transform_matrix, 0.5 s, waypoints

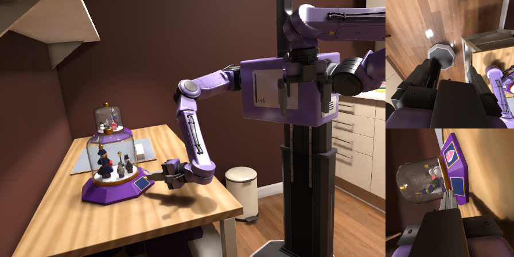R 583 -218 61, 44 -88 -18, -8 17 -98, 1. L 361 250 302, 0 0 -100, 71 -71 0, 94. Base. Camera 1022 619 459, -60 -76 -24, -77 63 -10
right matrix: -0.897 -0.082 0.435 0.583 -0.443 0.165 -0.881 -0.218 0.001 -0.983 -0.185 0.061; gripper: 0.001
left matrix: 0.707 0.707 0.000 0.361 0.707 -0.707 0.000 0.250 0.000 0.000 -1.000 0.302; gripper: 0.094
base: 0.000 0.000 0.000

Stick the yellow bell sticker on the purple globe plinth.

right matrix: -0.893 -0.086 0.442 0.593 -0.451 0.177 -0.875 -0.238 -0.003 -0.981 -0.196 0.053; gripper: 0.002
left matrix: 0.707 0.707 0.000 0.362 0.707 -0.707 0.000 0.250 0.000 0.000 -1.000 0.302
